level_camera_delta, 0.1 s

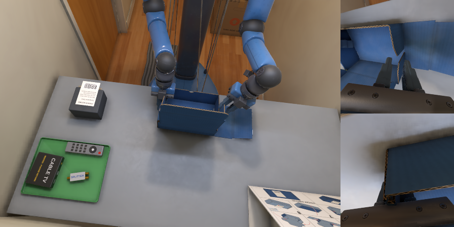R 2 874 428, -5 92 -38, 99 0 -14, 15. L 259 784 386, -39 92 -6, 85 33 -42, 25. Base. Camera 896, 4 91 41, 100 -5 0

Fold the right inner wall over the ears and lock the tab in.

R500519497497500501497 L520502494508473501497
